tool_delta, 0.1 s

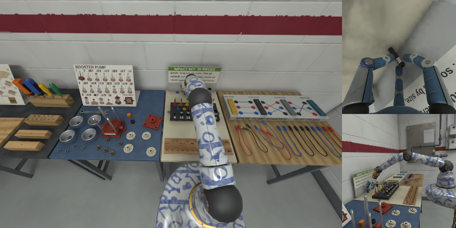R 119 675 807, -3 81 59, -4 -59 81, 24, tips 0 -20 146, 17 10 146, -18 10 147. Base. Camera 727, 0 78 63, 100 0 0

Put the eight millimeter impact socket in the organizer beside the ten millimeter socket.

R500500500500500500493t500504500i496498500m504497500 B500500500
